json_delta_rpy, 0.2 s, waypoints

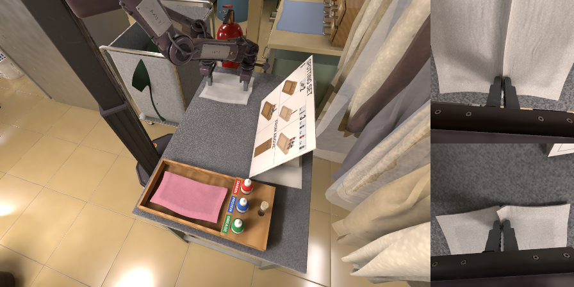R 511 -136 16, 1 1 -100, -69 -73 -1, 4. L 369 -4 16, 1 -1 -100, -69 -73 0, 4. Base. Camera 49 -808 701, 20 52 -83, 90 -44 -6

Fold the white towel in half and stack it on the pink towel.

{"right": {"position": {"x": -1.0, "y": -0.6, "z": 2.1}, "rotation": {"roll": -0.1, "pitch": 0.2, "yaw": 0.0}, "grip": 0.00}, "left": {"position": {"x": -0.8, "y": 1.2, "z": 2.4}, "rotation": {"roll": 0.2, "pitch": 0.1, "yaw": 0.0}, "grip": 0.00}}
